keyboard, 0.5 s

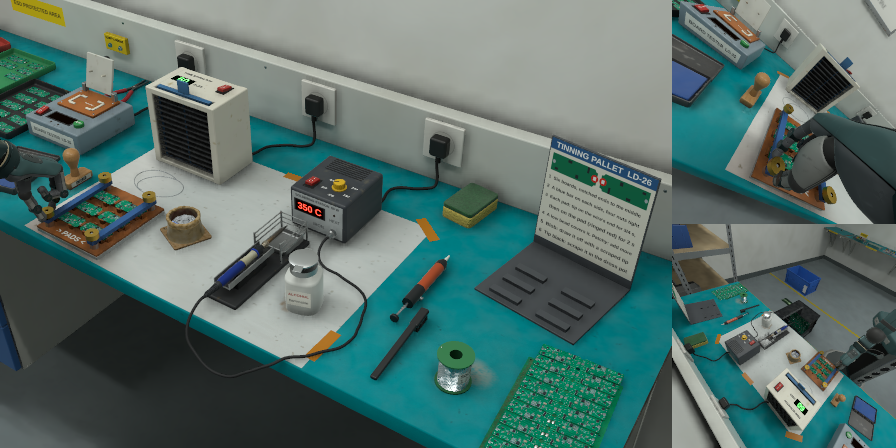R -517 868 1215, 0 100 0, 73 0 69, 5, tips 6 32 124, 25 60 125, 6 44 71. Base. Camera 917, 0 60 80, 100 0 0

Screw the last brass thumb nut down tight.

> x5 thumb 4 -9 2 index -6 10 3
